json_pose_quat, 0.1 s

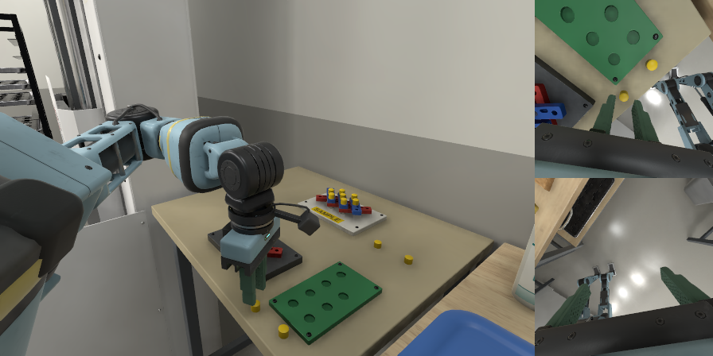R 415 -379 296, 0 0 -100, 0 -100 0, 110. L 293 385 42, -1 0 -100, -41 -91 1, 27. Base. Camera 317 -4 388, 0 93 -36, 100 -1 -2
{"right": {"position": [0.415, -0.379, 0.296], "rotation": [0.000, 1.000, 0.000, 0.000], "gripper": 0.110}, "left": {"position": [0.293, 0.385, 0.042], "rotation": [0.003, 0.978, -0.210, -0.004], "gripper": 0.027}, "base": [0.000, 0.000, 0.000]}

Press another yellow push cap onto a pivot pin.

{"left": {"position": [0.293, 0.386, 0.039], "rotation": [0.003, 0.978, -0.210, -0.003]}}
